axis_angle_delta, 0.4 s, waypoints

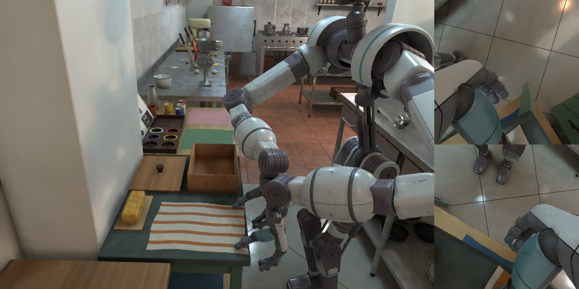R 473 175 -23, 69 -12 -71, -70 13 -70, 86, tips 20 3 153, 30 110 154, 6 110 154. L 507 382 -26, 69 -12 -71, 70 -12 70, 94, tips 21 1 153, 30 -113 154, 6 -113 154. Camera 754 1120 727, -15 -89 -43, -99 16 2

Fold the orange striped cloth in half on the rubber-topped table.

right position: -2.5 0.4 -0.2; rotation: -0.09 0.99 0.09 0.5; gripper: 7.1; thumb: 0.1 1.7 0.0; middle: 0.0 0.0 0.0
left position: -2.6 0.5 -0.4; rotation: -0.02 1.00 -0.06 0.4; gripper: 7.9; thumb: 0.1 -1.5 0.0; index: 0.0 0.0 0.0; middle: 0.0 0.0 0.0
